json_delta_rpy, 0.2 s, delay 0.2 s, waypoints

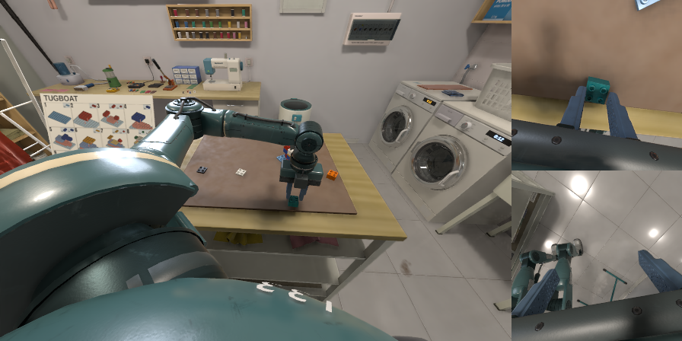R 302 -413 229, 0 0 -100, 0 -100 0, 110. L 428 222 47, -1 0 -100, 58 -81 -1, 30. Base. Head 45 41. Camera 89 60 462, 53 53 -66, 71 -71 0

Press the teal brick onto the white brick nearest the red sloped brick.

{"right": {"position": {"x": -0.1, "y": -0.1, "z": -0.1}}, "left": {"position": {"x": -0.3, "y": 0.0, "z": -7.0}, "rotation": {"roll": 0.0, "pitch": 0.0, "yaw": 0.3}, "grip": 0.28}, "base": {"forward": 0.0, "left": -0.1, "turn_left": 0.0}, "head": {"pan": -0.2, "tilt": 0.0}}
